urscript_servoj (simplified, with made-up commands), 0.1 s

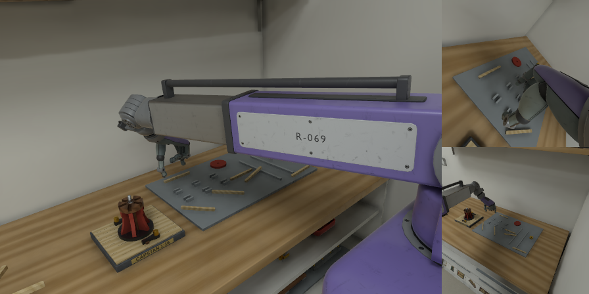R joints -14 86 192 -37 -85 89, 749 60 105, -1 1 -100, 30 -95 -1, 42, tips 14 6 121, 15 89 122, 6 36 87, -9 31 79, -18 32 70. Torso joints 698. Base. Camera -27 439 498, 75 -54 -37, -60 -79 -7
servoj([-0.2396, 1.5093, 0.192, -0.6382, -1.4854, 1.5503])
rq_move(140)
set_thumb([0.014, 0.006, 0.121])
set_index([0.015, 0.089, 0.122])
set_middle([0.006, 0.036, 0.087])
set_ring([-0.009, 0.031, 0.079])
set_little([-0.018, 0.032, 0.070])
set_torso([0.698])
set_base([0.000, 0.000, 0.0000])

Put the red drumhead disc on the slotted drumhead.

servoj([-0.1517, 1.4829, 0.215, -0.6444, -1.4533, 1.5629])
rq_move(138)
set_thumb([0.015, 0.005, 0.121])
set_index([0.015, 0.090, 0.121])
set_ring([-0.009, 0.031, 0.078])
set_little([-0.018, 0.032, 0.071])
set_base([0.000, 0.000, -0.0001])
